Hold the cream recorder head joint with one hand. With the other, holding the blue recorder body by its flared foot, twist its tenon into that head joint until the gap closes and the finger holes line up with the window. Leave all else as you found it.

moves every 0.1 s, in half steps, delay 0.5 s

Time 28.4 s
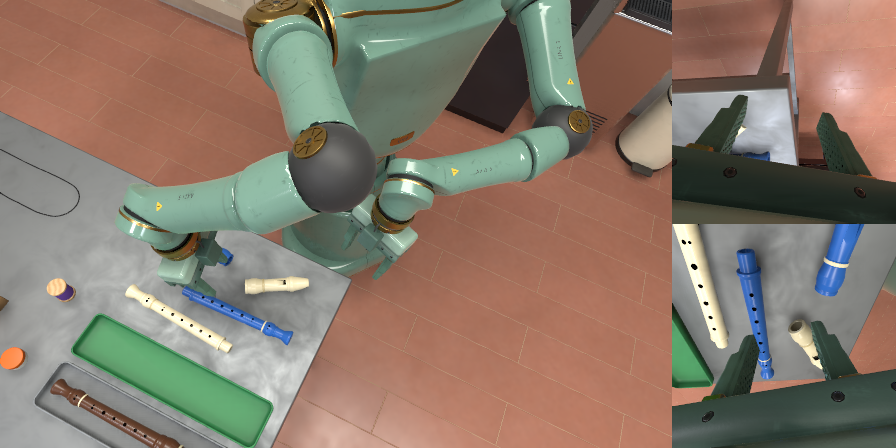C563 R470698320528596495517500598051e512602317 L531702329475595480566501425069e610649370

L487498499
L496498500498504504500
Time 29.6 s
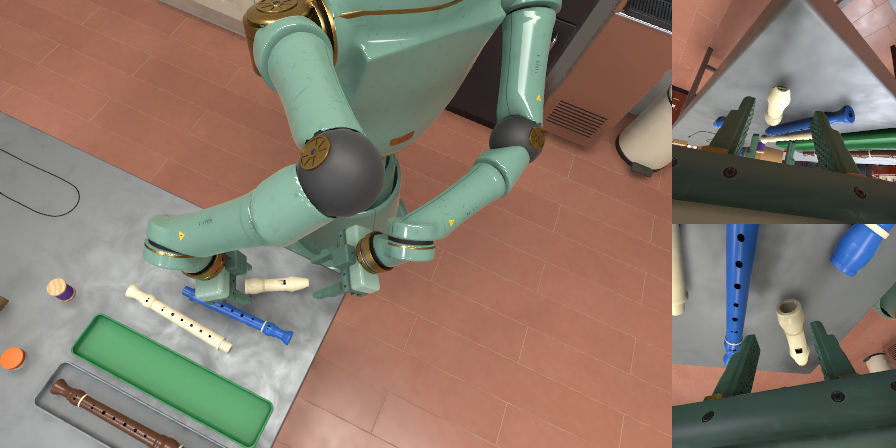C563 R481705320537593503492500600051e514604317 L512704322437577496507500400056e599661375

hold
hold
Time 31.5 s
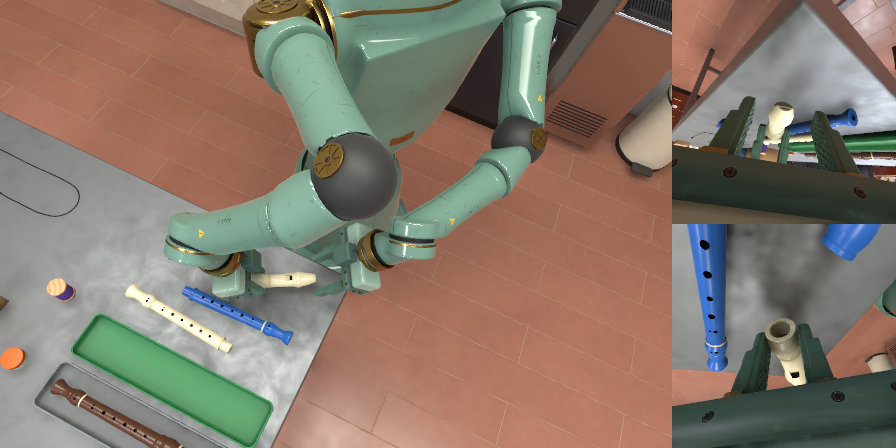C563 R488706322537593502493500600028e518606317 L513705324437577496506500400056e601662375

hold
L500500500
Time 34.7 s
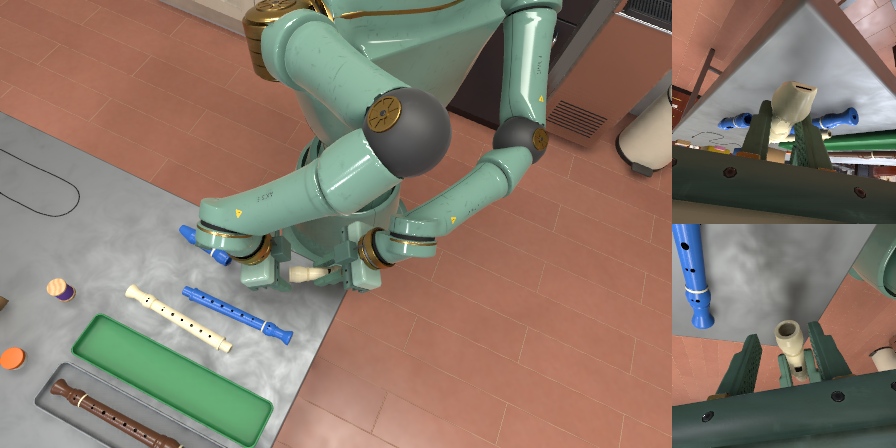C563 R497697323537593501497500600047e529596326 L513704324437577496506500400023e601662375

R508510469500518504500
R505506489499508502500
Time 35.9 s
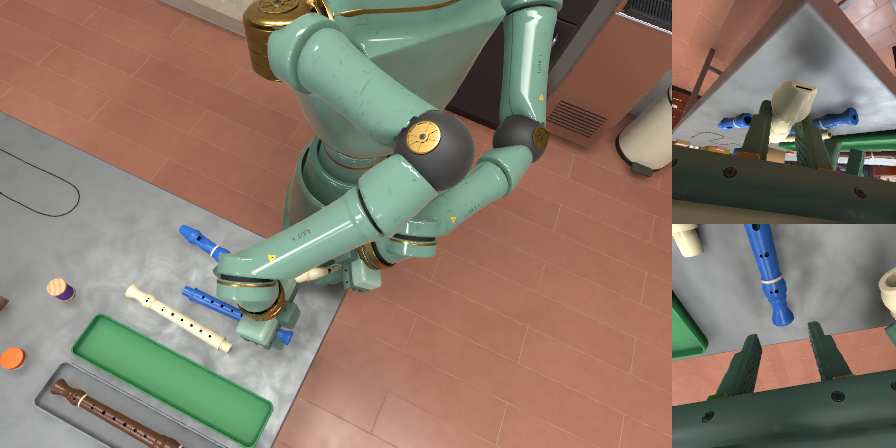C563 R499703298522597490540500592047e541609329 L513704324437577496506500400023e601661375

R502506501
hold
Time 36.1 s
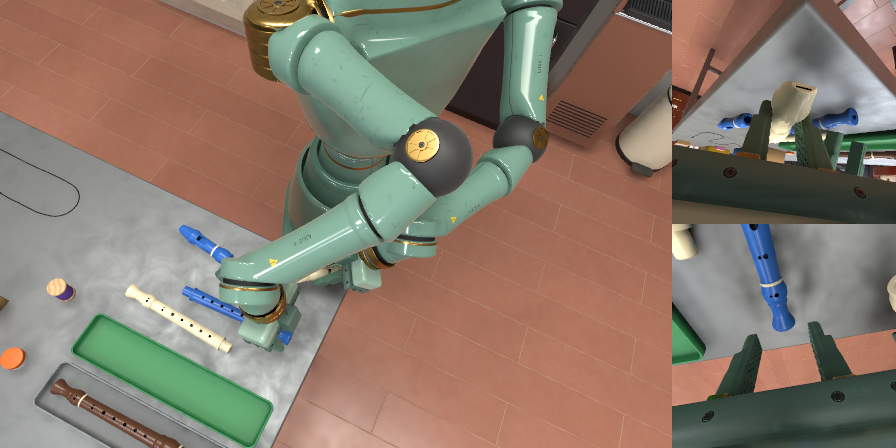C563 R499707298522597490541500591047e541612328 L513704324437577496506500400023e601661375

hold
hold
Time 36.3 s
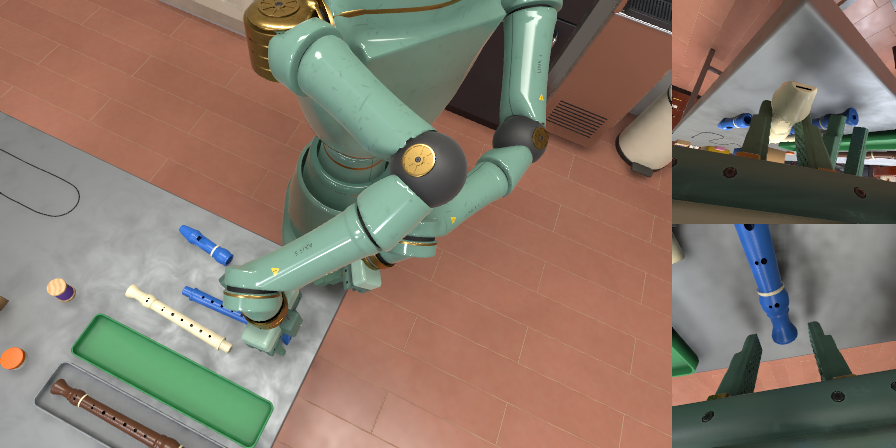C563 R500712298522597490541500591047e542617327 L513704324437577496506500400023e601662375

R500498500500500500460
R500498500500500500460
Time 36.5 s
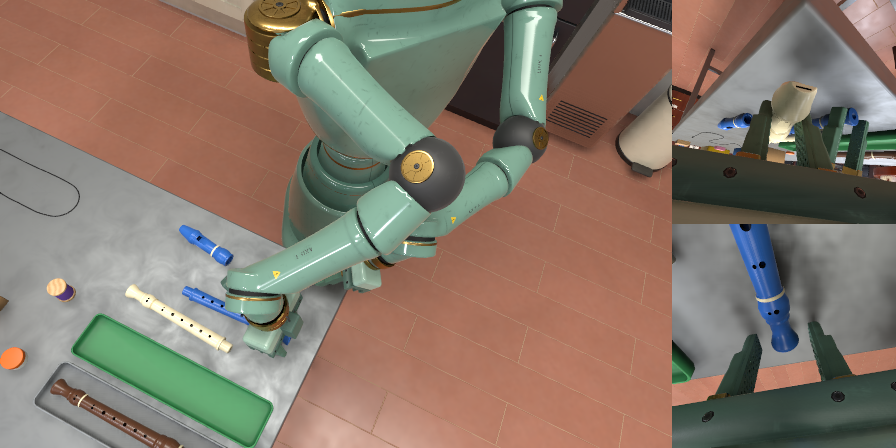C563 R500714298522597490541500591047e542619327 L513704324437577496506500400023e601661375

R500500500500500500465
R499500502
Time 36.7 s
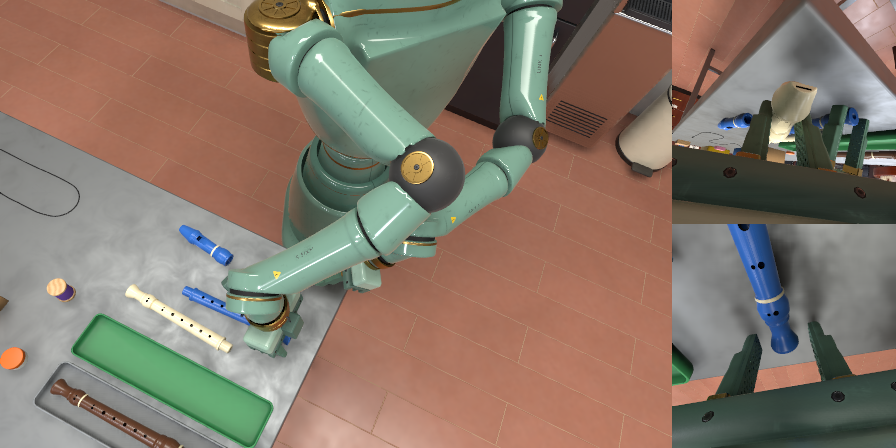C563 R500715298522597490541500591047e542619327 L513704324437577496506500400023e601661375

R499484502
R499460502
R500440500e503450510
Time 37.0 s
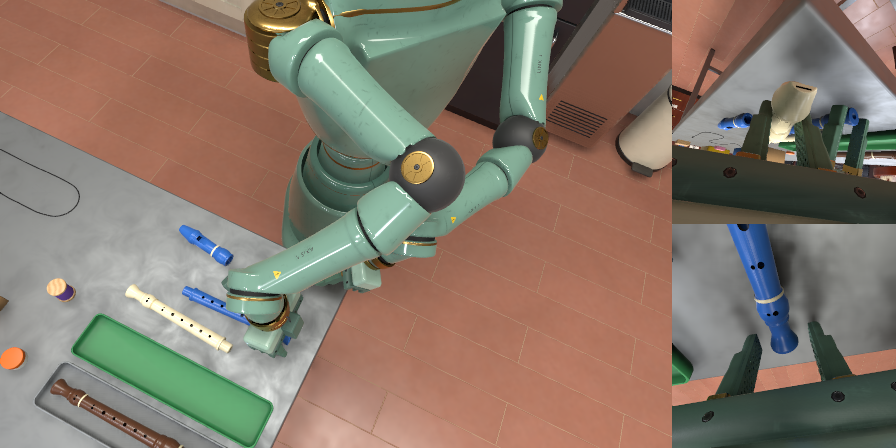C563 R500715298522597490541500591035e542619327 L513704324437577496506500400023e601662375

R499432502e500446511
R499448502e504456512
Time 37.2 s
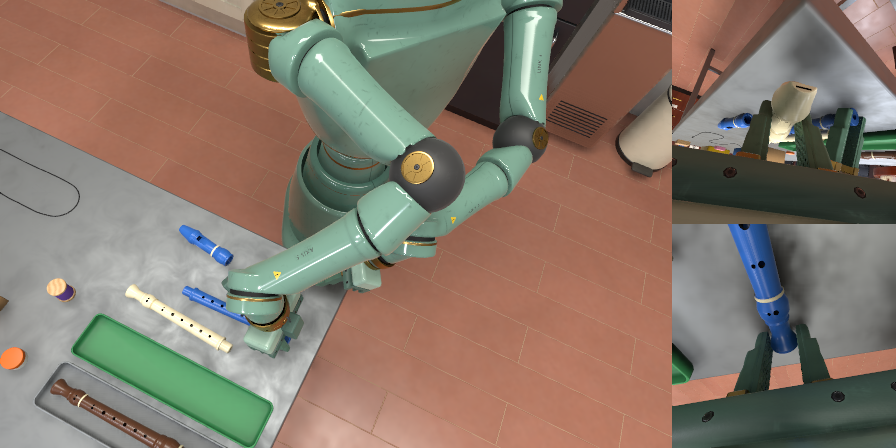C563 R500715297522597490541500591025e542619327 L513704324437577496506500400023e601662375

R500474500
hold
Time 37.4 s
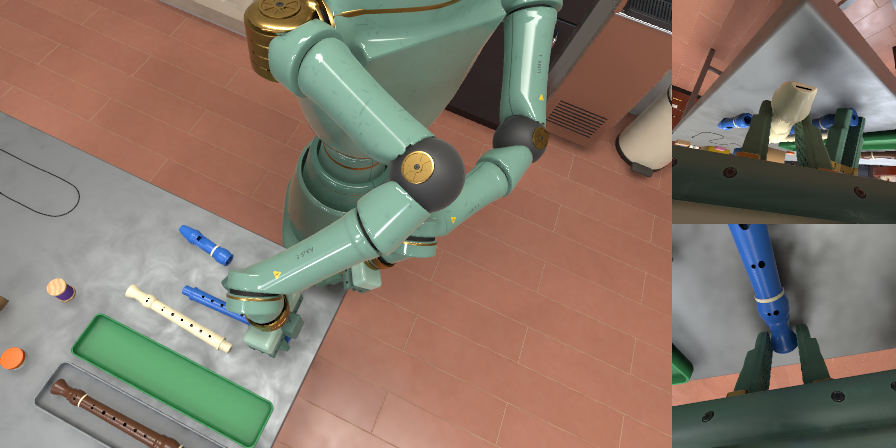C563 R500714298522597490541500591025e542618327 L513704324437577496506500400023e601662375

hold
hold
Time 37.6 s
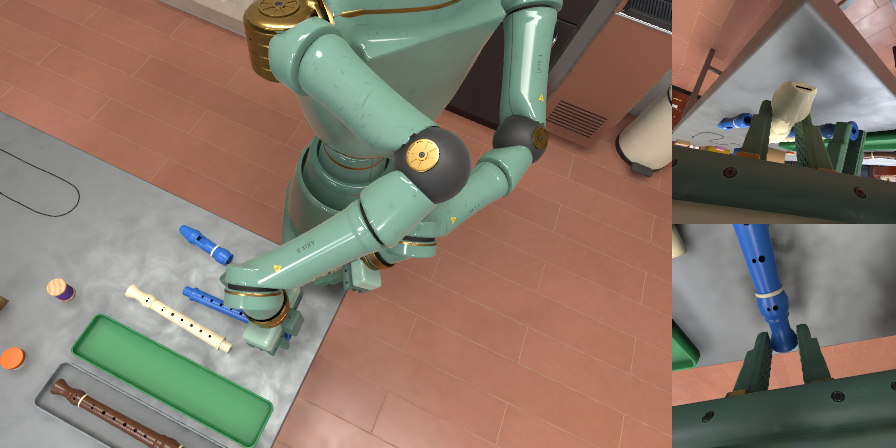C563 R500707297522597490541500591026e542613329 L513704324437577496506500400023e601662375

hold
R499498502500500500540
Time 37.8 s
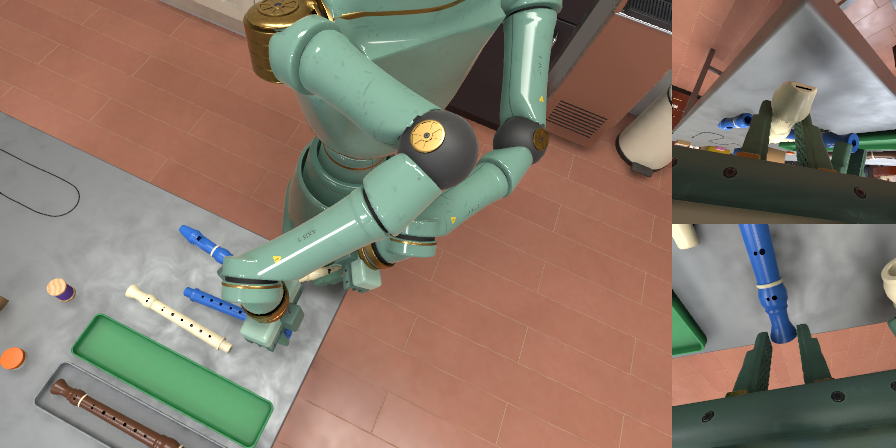C563 R500702298522597490541500591017e543608330 L513704324437577496506500400023e601662375

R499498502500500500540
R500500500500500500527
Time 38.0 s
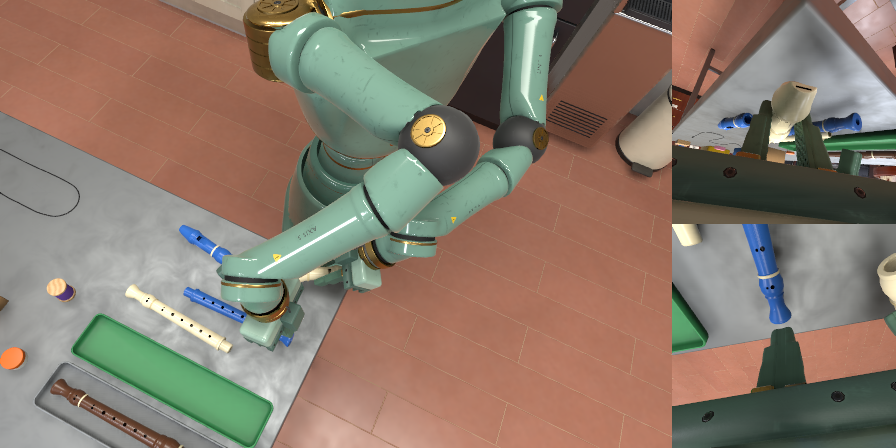C563 R500701297522597490541500591000e542608330 L513704324437577496506500400023e601662375

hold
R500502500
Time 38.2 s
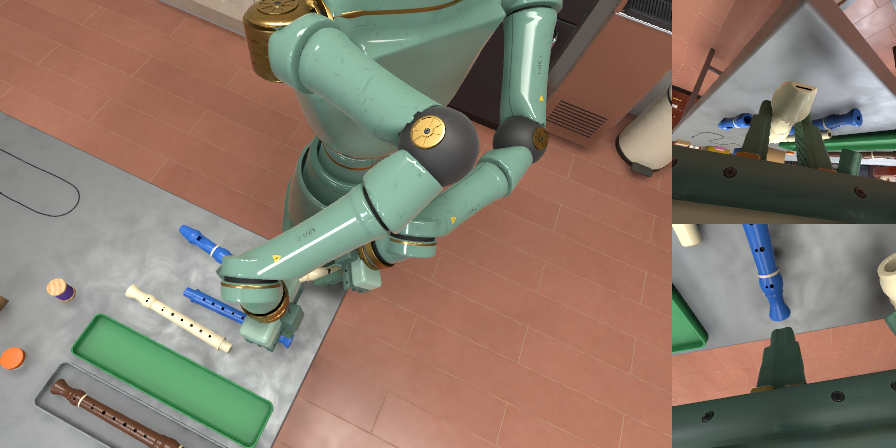C563 R500701297522597490541500591000e542608330 L513704324437577496506500400023e601662375

R500516500
R501534498500502500500
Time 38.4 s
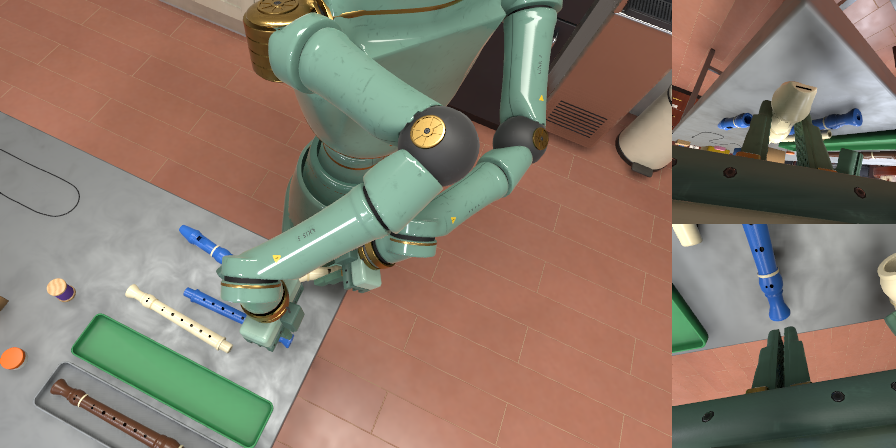C563 R500701297522597490541500591019e542608330 L513704324437577496506500400023e601662375

R501552498
R502558496498502499500
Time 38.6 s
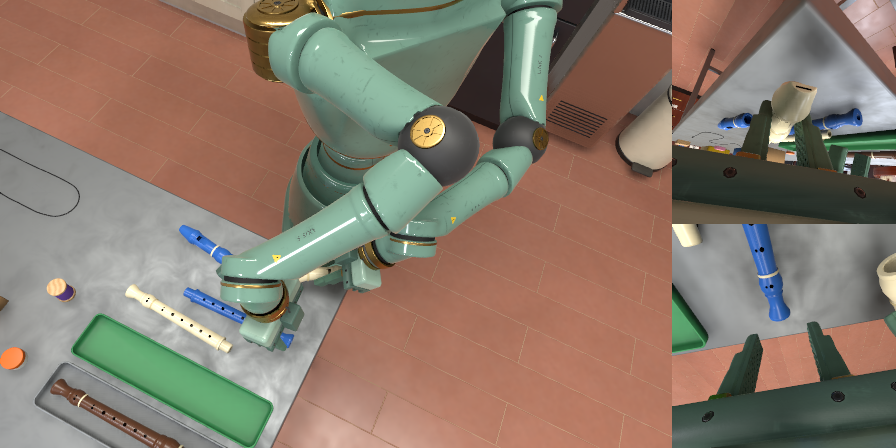C563 R500701297522597490541500591046e542608330 L513704324437577496506500400023e601662375

R501546498498502499500
R500528500
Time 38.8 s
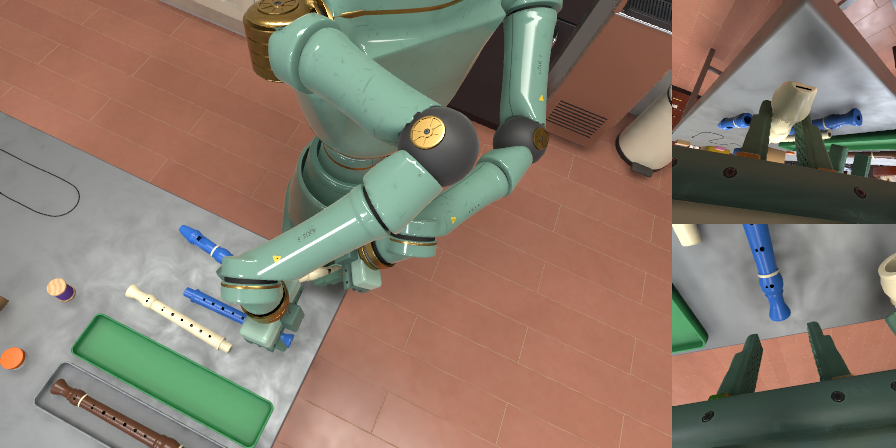C563 R500701297522597490541500591046e542608330 L513704324437577496506500400023e601662375

hold
hold
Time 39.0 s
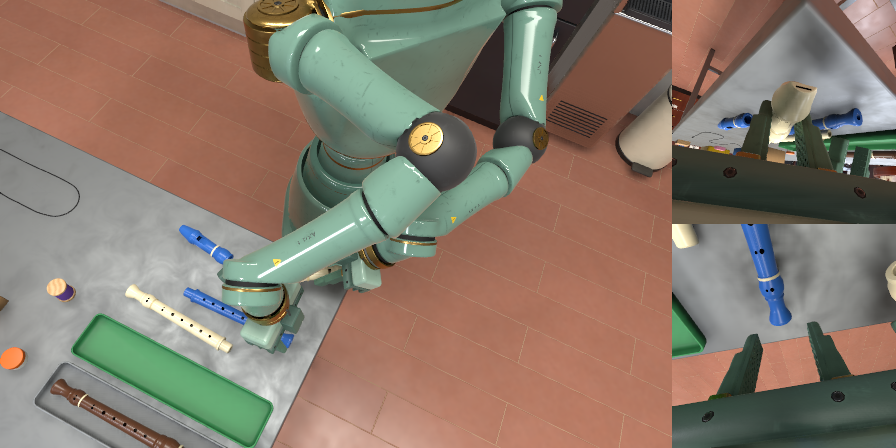C563 R500704297522597490541500591046e542611329 L513704324437577496506500400023e601662375

hold
R500500500500500500460
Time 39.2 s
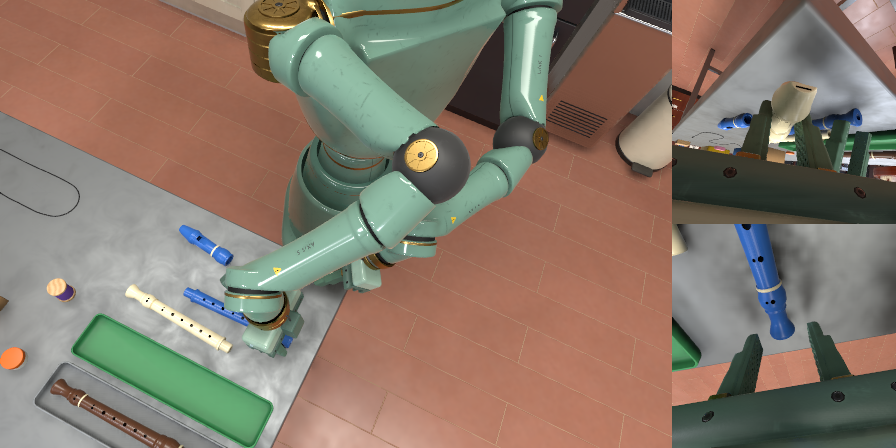C563 R500711297522597490542500591046e542616328 L513704324437577496506500400023e601662375

R500500500500500500460
R500500500500500500469
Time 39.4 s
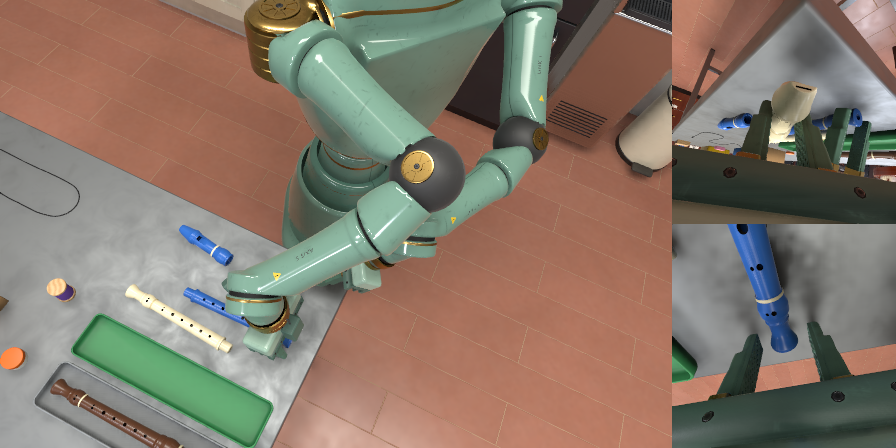C563 R500714296522597490542500591046e542619327 L513704324437577496506500400023e601662375

hold
hold
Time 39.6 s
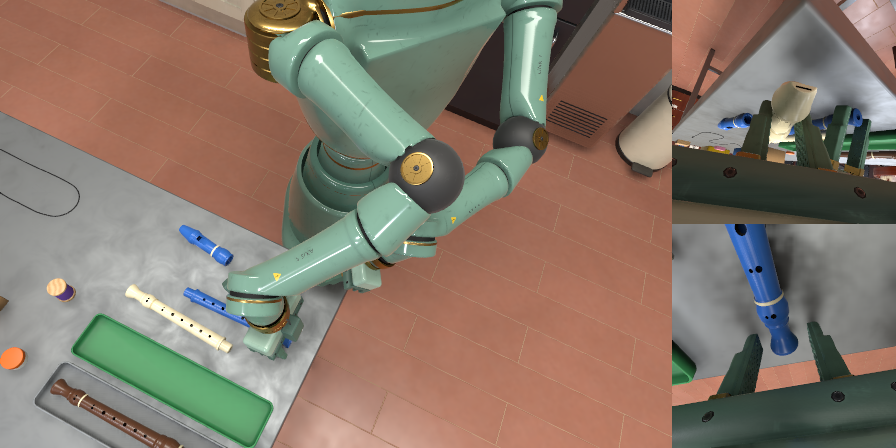C563 R500715296522597490542500591046e542619327 L513704324437577496506500400023e601662375

hold
R499486502
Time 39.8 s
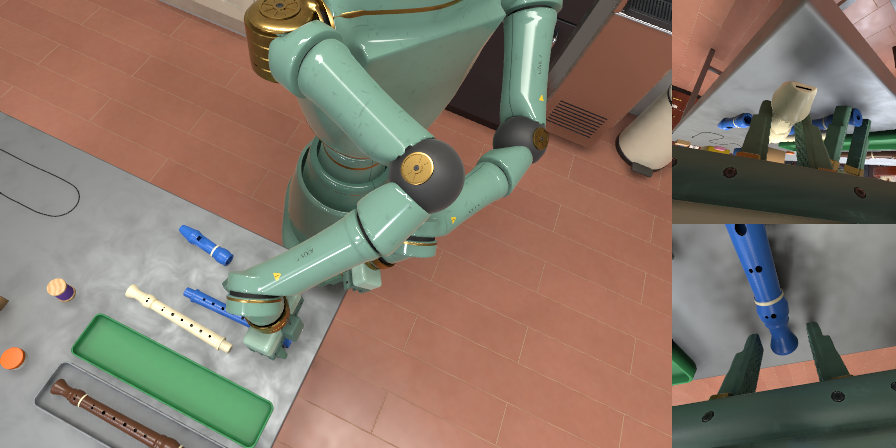C563 R500715296522597489542500591031e542619327 L513704324437577496506500400023e601662375

R499472502
R501452503e503460508
R502438501e502448512
R500444500
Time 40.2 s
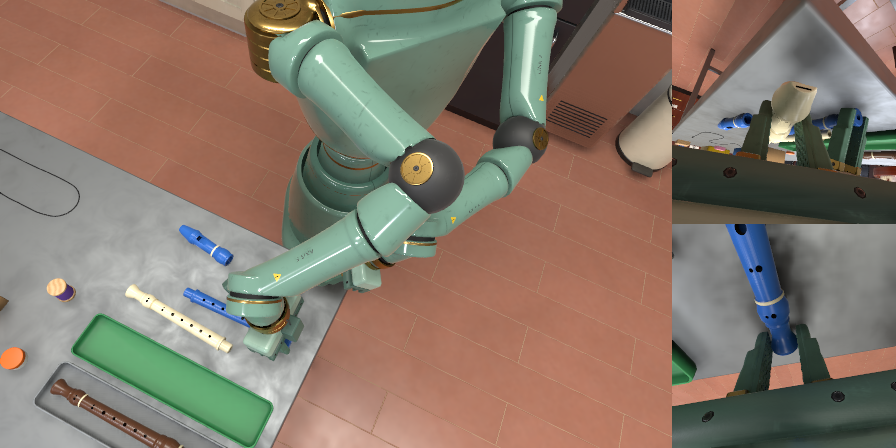C563 R500715296522597490543500591025e542619327 L513704324437577496506500400023e601662375

R499462502
R499482502
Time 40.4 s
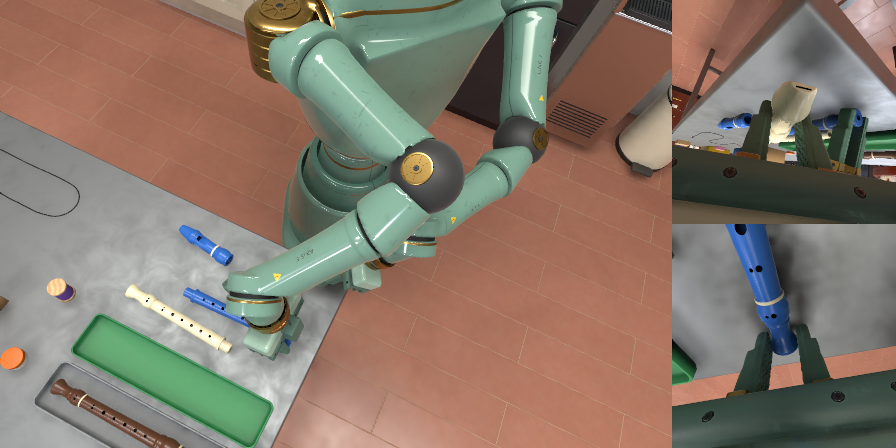C563 R500714296522597490542500591025e542619327 L513704324437577496506500400023e601662375

hold
hold
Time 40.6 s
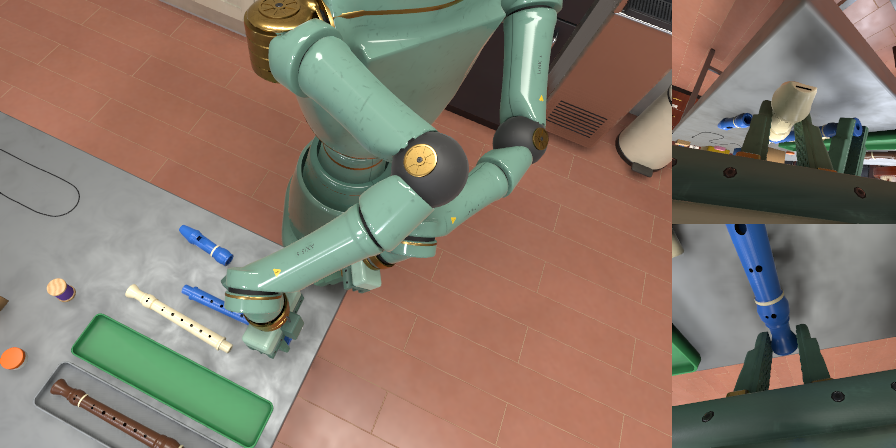C563 R500709296522597489542500591025e542615328 L513704324437577496506500400023e601662375

hold
R494498504500508500500
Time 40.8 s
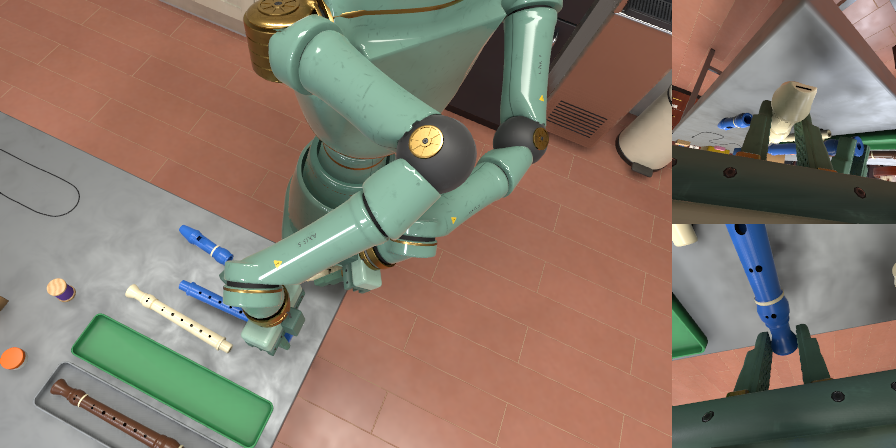C563 R500703296522597489542500591025e542610329 L513704324437577496506500400023e601662375

R487500505500518500500
R475500507500532500500
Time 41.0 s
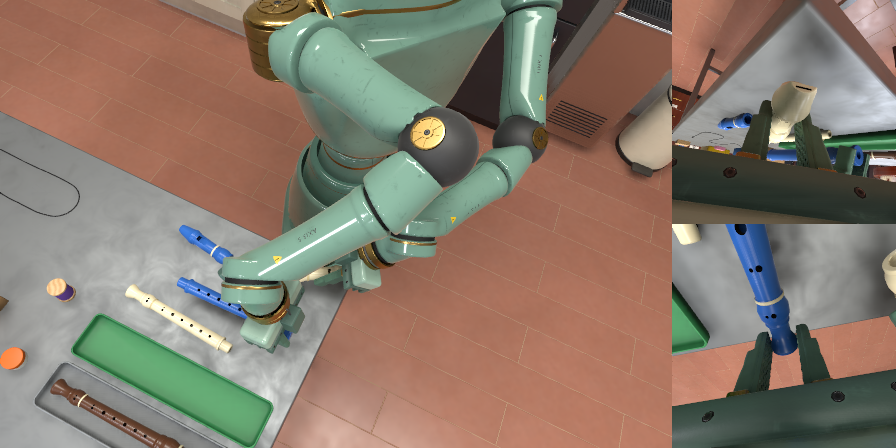C563 R500701297522597489542500591025e542608330 L513704324437577496506500400023e601662375

R465500512500546500500
R454500518500558500500e496508494
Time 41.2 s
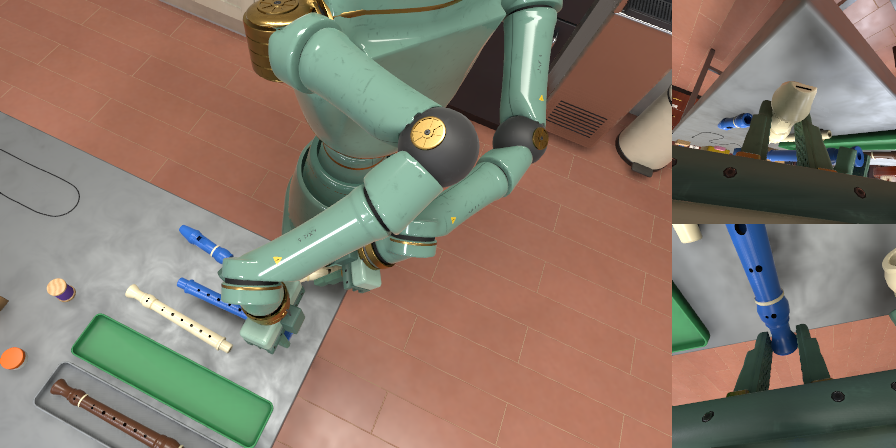C563 R500701296522597490542500591025e542608330 L513704324437577496506500400023e601662375

R446500521499566502500e490510492
R441500521501572503500
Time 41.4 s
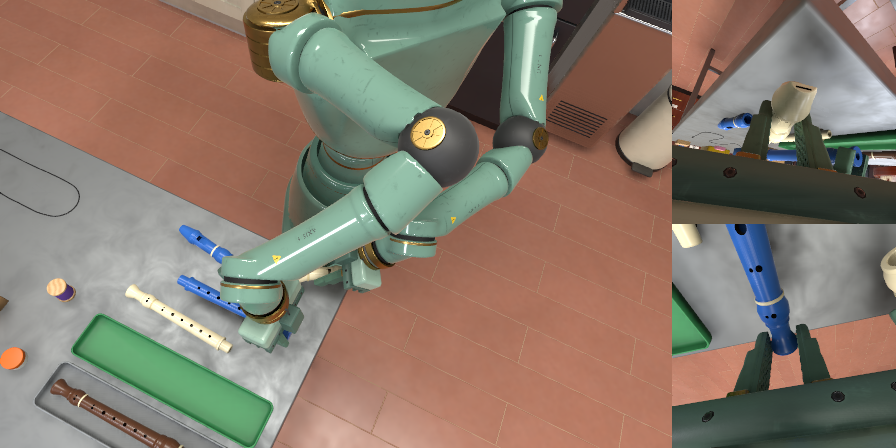C563 R500701297522597489546500589025e542608330 L513704324437577496506500400023e601662375

R439502522502572501500
R439500522500572500500
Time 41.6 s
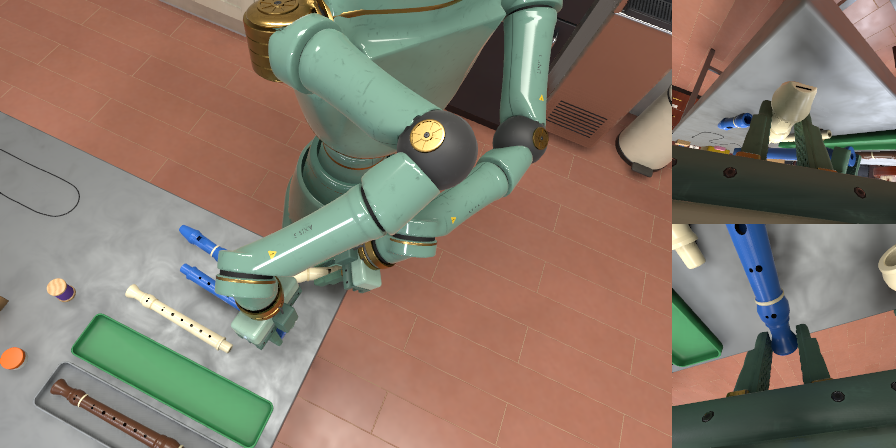C563 R497701297520597486557500582025e542609330 L513704324437577496506500400023e601662375

R438500524500572500500
R438500524500570500500e482516486
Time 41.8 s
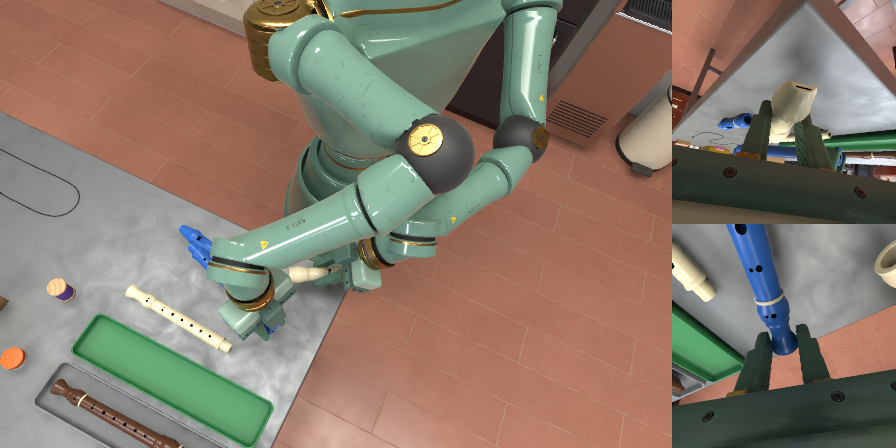C563 R491701299517597482574500567025e542610329 L513704324437577496506500400023e601662375

R440502525500570500500e480512485
R439502527500572500500e480516485
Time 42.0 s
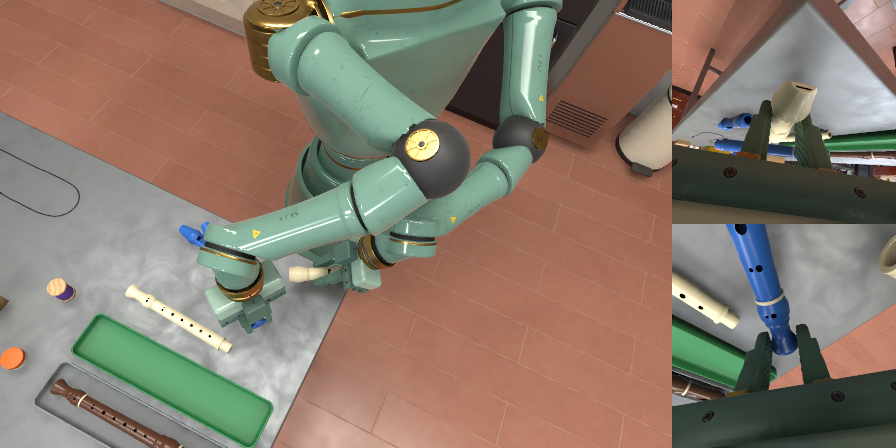C563 R485701301510597479589500545025e541612328 L513704324437577496506500400023e601662375

R439500527500572500500e482518486
R439500527502572501500e480514485
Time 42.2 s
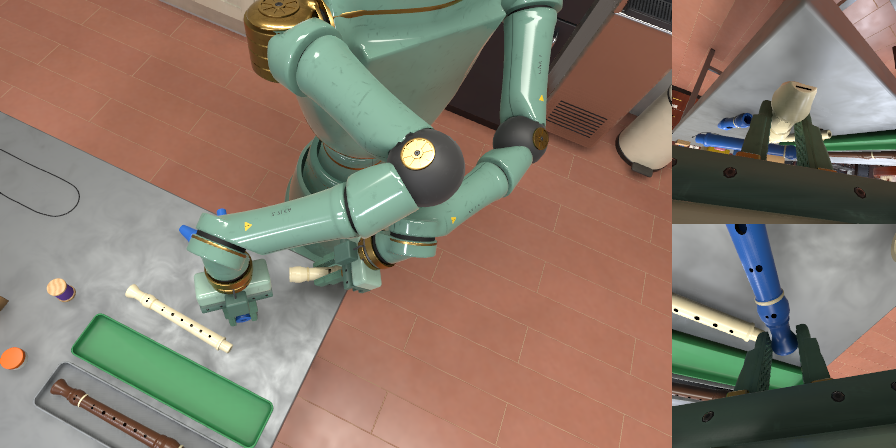C563 R479701304505597476598500520025e540614327 L513704324437577496506500400023e601662375

R441500528502572501500e474514485
R441500528500572500500e472514484
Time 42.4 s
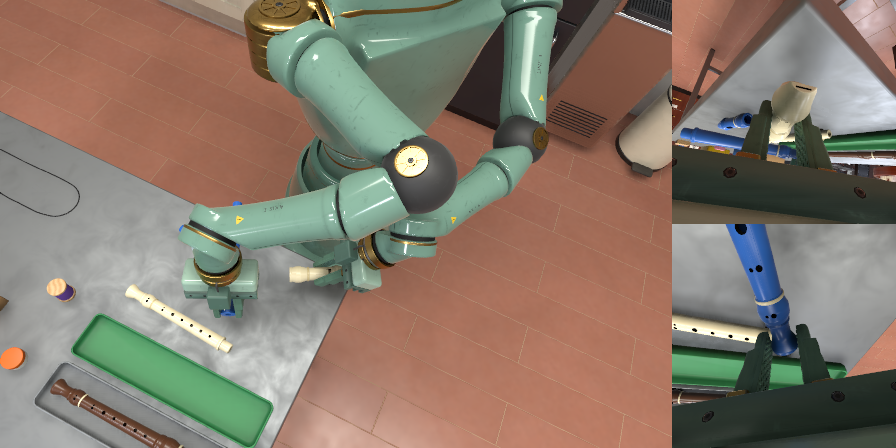C563 R472702306499597476600500494025e538616325 L513704324437577496506500400023e601662375

R441500528500572500500e470514483
R444500527500572500500e467514484
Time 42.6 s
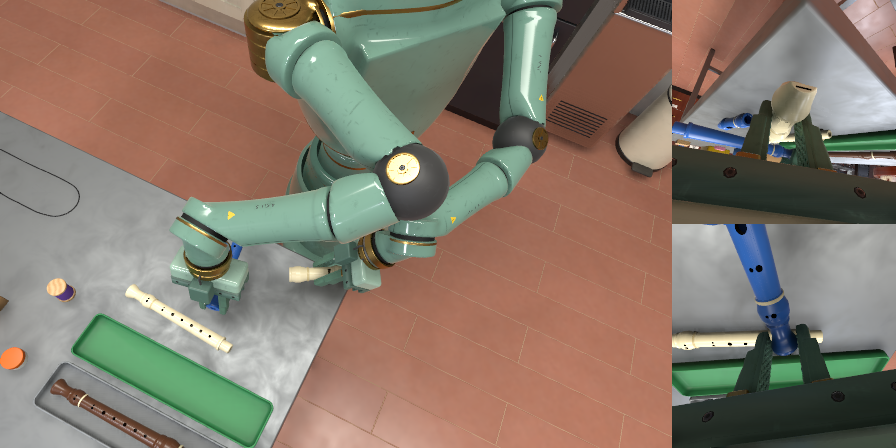C563 R466702309493597477595499467025e536617323 L513704324437577496506500400023e601662375

R451500525500570500500e471512486
R462500519500564500500
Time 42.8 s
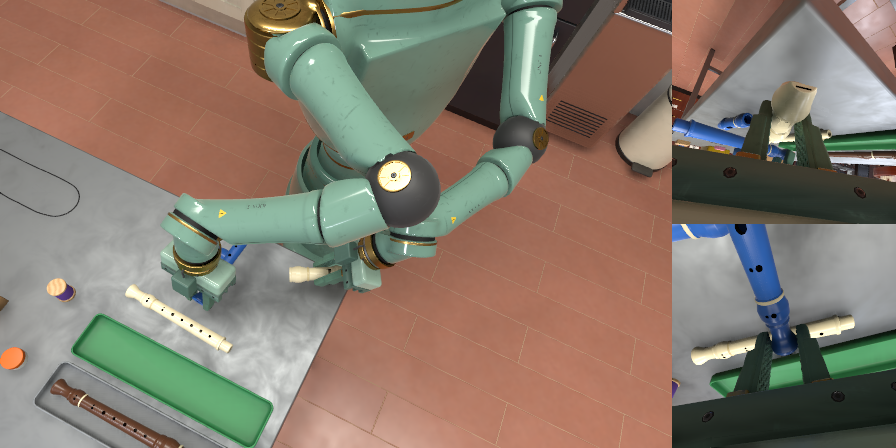C563 R459702312487597480583500444025e533619322 L513704324437577496506500400023e601662375

R474500515500554500500
R485498509500538500500
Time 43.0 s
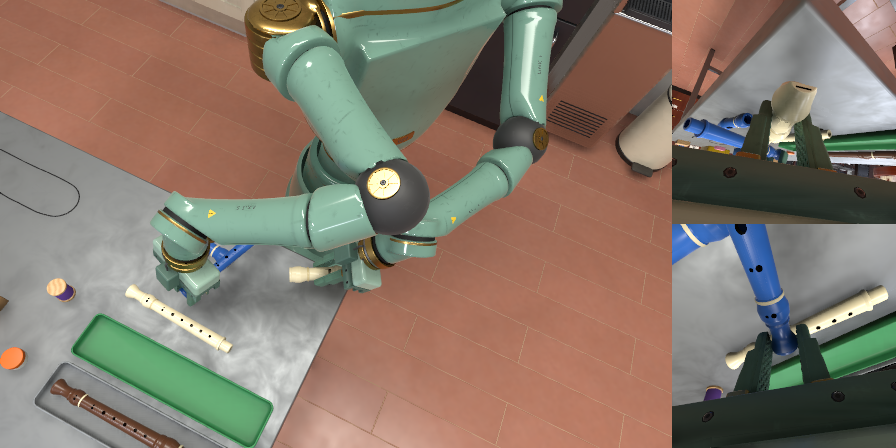C563 R453702314482597484565500424025e530620320 L513704324437577496506500400023e601662375

R493498506500524500500
R498500504500512500500
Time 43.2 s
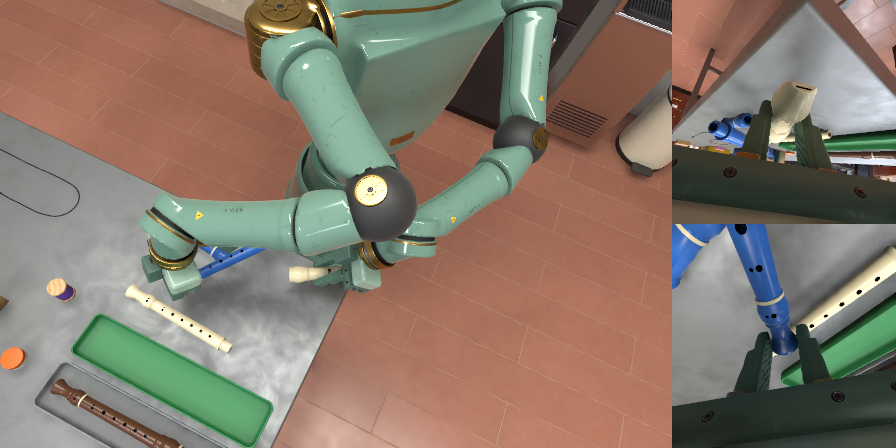C563 R447702317479597490543500410025e527622318 L513704324437577496506500400023e601662375

hold
hold
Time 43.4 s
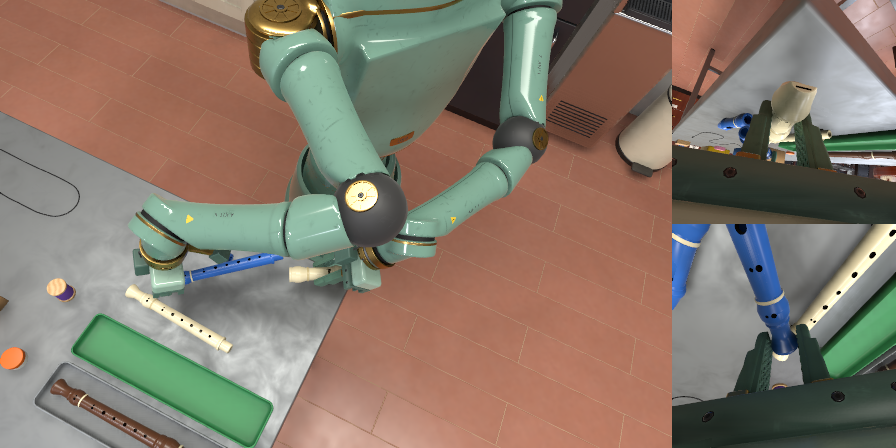C563 R443703319477597495522500402025e524623317 L513704324437577496506500400023e601662375

hold
R507502505506502500500
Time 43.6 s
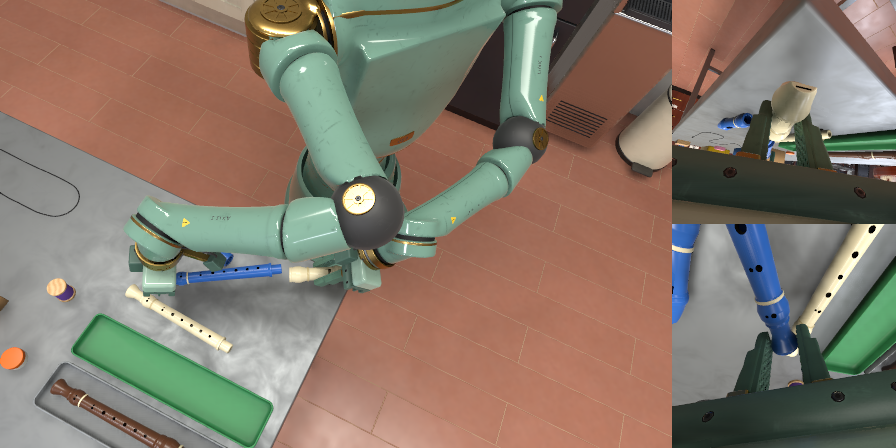C563 R442702320476597498510500400025e523624317 L513704324437577496506500400023e601662375

R511506509514502502500
R514506508519502501500
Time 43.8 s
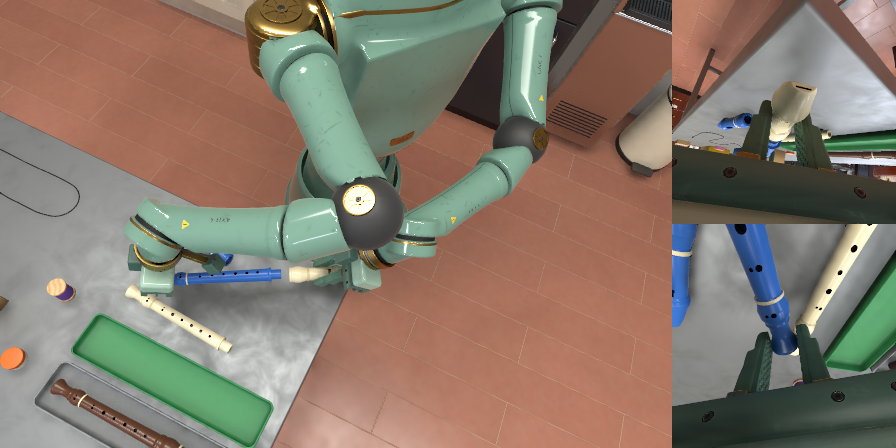C563 R442703320476597498506500400025e523625317 L513704324437577496506500400023e601662375

R511502505517500501500
R506498502511500500500e506496502
hold
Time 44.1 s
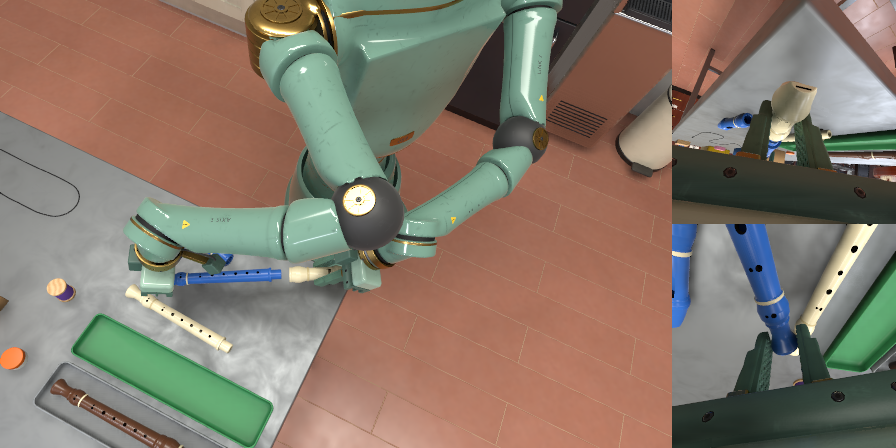C563 R442703320476597498506500400025e523625317 L513704324437577496506500400023e601662375

hold
hold
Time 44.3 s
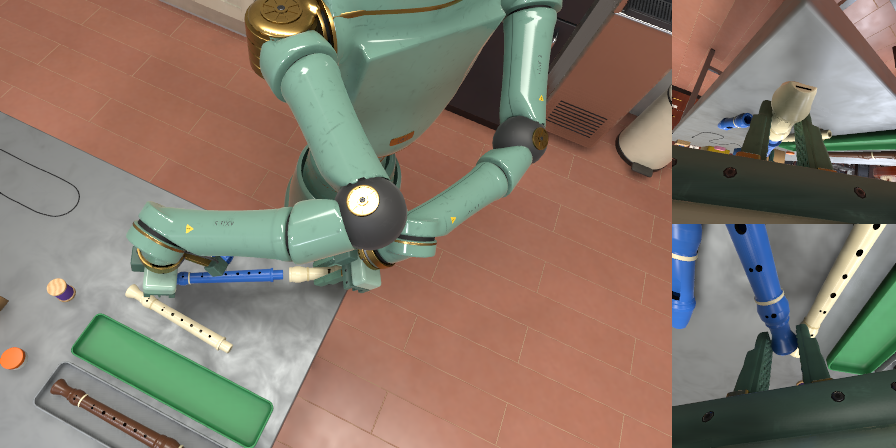C563 R443703321475597503505505400025e525626317 L513704324437577496506500400023e601662375

R504500502
R506500502
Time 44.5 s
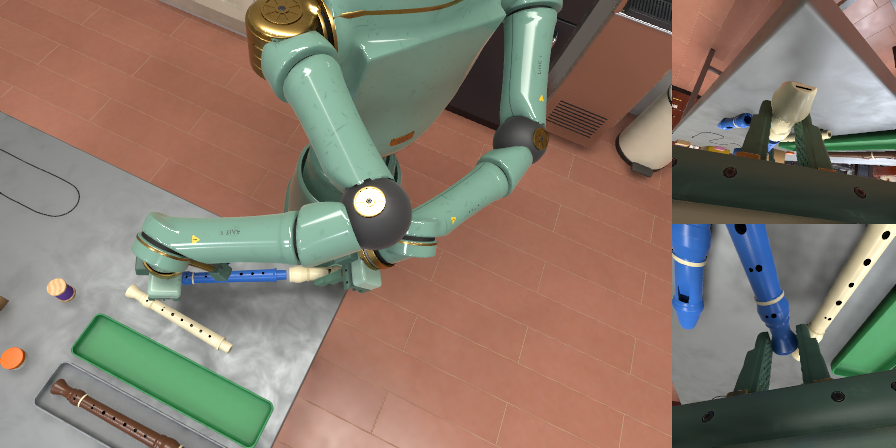C563 R444704321475596510505511401025e527627318 L513704324437577496506500400023e601662375

R506498500
R506498500
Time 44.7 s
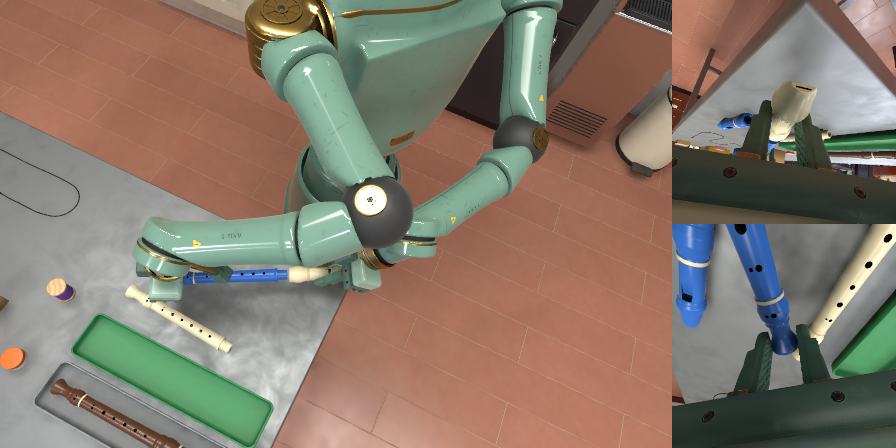C563 R445704321475596511505513401025e527626318 L513704324437577496506500400023e601662375

R508498501
R508500501
hold
